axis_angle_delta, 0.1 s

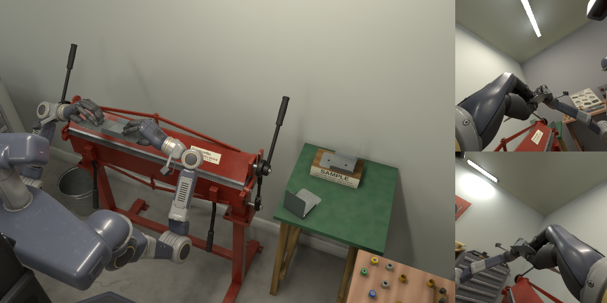R 437 -25 1070, -7 94 -32, 7 33 94, 0, tips 15 40 124, 21 52 126, 4 51 126, -13 47 122, -27 49 109. L 442 99 1069, -9 -94 -34, -11 35 -93, 0, tips 16 -38 123, 20 -50 125, 3 -50 125, -12 -47 121, -28 -49 109. Base. Camera -338 -725 1945, 66 29 -69, 40 -92 0

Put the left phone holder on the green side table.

right position: 0.0 0.0 -0.4; rotation: -0.97 0.22 -0.05 9.3; thumb: -0.2 2.7 -1.3; index: -0.2 -2.1 -1.0; middle: 0.0 -0.8 -0.4; ring: 0.1 -0.3 -0.2; little: 0.0 0.0 0.0
left position: -0.1 -0.1 -0.4; rotation: 0.99 -0.07 -0.12 8.5; thumb: 0.2 -2.5 -1.1; index: -0.1 1.8 -0.9; middle: 0.2 0.9 -0.5; ring: 0.0 0.1 0.0; little: 0.0 0.0 0.0
base: 0.0 0.0 0.0
